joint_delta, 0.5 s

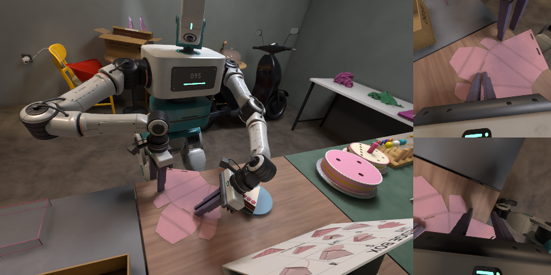R joints 66 59 -75 130 -103 94 155, 329 -223 13, -2 -1 -100, -100 -7 2, 56. L joints 75 -11 -74 29 -78 82 -85, 505 -143 18, -30 -50 -81, -86 51 0, 8. Torso joints 283. Base. Camera 822 -403 581, -67 50 -55, 52 84 14

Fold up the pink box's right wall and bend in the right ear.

R499507513473519482468499 L495490496480495495491501 T499 B500500500
